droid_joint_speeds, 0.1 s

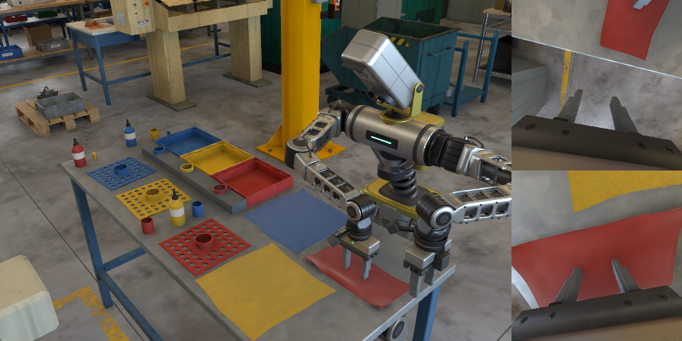R joints 87 -12 -99 71 -90 81 -96, 391 139 17, 0 0 -100, -3 -100 0, 55. L joints 112 65 -107 93 -81 93 -64, 451 368 142, 0 0 -100, -100 3 0, 51. Torso joints 373. Base. Camera 1264 751 904, -57 -67 -47, -75 66 -4

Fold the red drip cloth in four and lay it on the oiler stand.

[-0.03, 0.00, -0.02, -0.01, -0.02, -0.03, 0.00, 0.50, 0.00, 0.00, 0.00, 0.00, 0.00, 0.00, 0.00, 0.54, 0.000, 0.000, 0.000, 0.00]
